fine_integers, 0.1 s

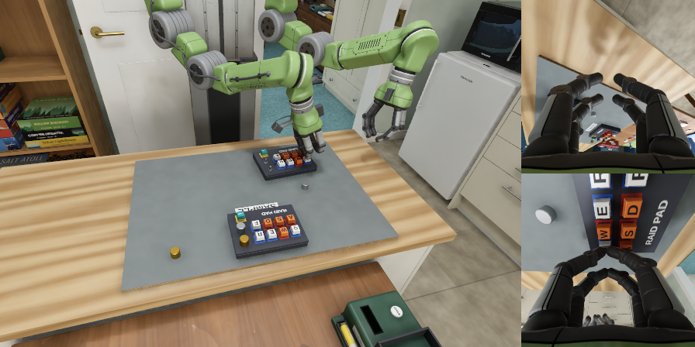R 457 199 67, -3 32 -95, -99 -13 -1, 0, tips 18 -10 147, 18 6 147, -18 4 145, -18 -6 145. L 468 388 112, 13 -20 -97, 84 54 0, 14, tips 18 15 147, 18 -15 147, -18 -15 147, -18 15 147. Base. Camera 1118 -107 546, -76 18 -63, 20 98 4
45733,19925,6662,-21745,19090,3484,11,1785,-1045,14666,1842,566,14671,-1842,415,14524,-1842,-562,14514,46787,38755,11230,14066,25633,-1725,1435,1804,1500,14654,1842,-1535,14675,-1842,-1487,14679,-1842,1500,14660,0,0,0

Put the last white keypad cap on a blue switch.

45488,19612,5290,-21823,19289,3699,0,1801,1248,13378,1842,-2658,12615,-1842,-2361,12749,-1842,2213,12830,46906,38785,11185,14071,25650,-1734,1452,1803,1572,14627,1842,-1556,14678,-1842,-1483,14710,-1842,1508,14712,2,-2,-2
